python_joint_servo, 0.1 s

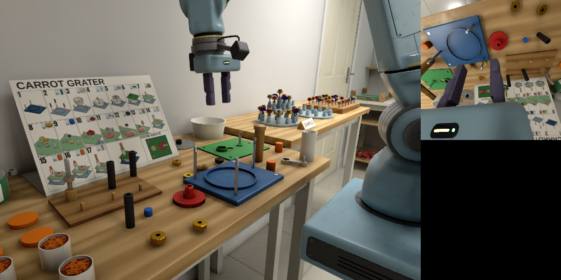R joints -21 15 19 109 -21 73 19, 381 253 247, -11 -1 -99, 0 100 -1, 40. Torso joints 506. Camera -3 691 328, 64 -72 -28, -75 -67 2
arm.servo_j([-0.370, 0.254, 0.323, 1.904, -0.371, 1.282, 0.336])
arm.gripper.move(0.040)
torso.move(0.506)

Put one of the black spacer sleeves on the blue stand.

arm.servo_j([-0.434, 0.415, 0.330, 1.789, -0.384, 1.282, 0.403])
arm.gripper.move(0.033)
